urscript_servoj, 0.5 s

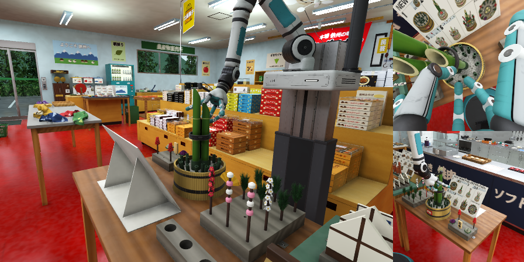R joints 35 32 140 132 32 10, 473 -167 1038, 61 6 -79, -79 -8 -61, 22, tips 0 -19 147, 111 -36 131, 11 16 147, -11 16 147, -112 -37 129. Torso joints 887. Base. Camera 1084 579 1190, -58 -78 -22, -80 59 2
servoj([0.6071, 0.5598, 2.4408, 2.3021, 0.5532, 0.1659])
rq_move(219)
set_thumb([0.000, -0.019, 0.147])
set_index([0.111, -0.036, 0.131])
set_middle([0.011, 0.016, 0.147])
set_ring([-0.011, 0.016, 0.147])
set_little([-0.112, -0.037, 0.129])
set_torso([0.887])
set_base([0.000, 0.000, 0.0000])

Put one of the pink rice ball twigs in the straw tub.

servoj([0.6054, 0.5594, 2.4409, 2.3066, 0.5520, 0.1628])
rq_move(149)
set_thumb([0.000, -0.051, 0.153])
set_index([0.101, -0.032, 0.138])
set_middle([0.031, 0.042, 0.152])
set_ring([-0.031, 0.042, 0.153])
set_little([-0.100, -0.032, 0.138])
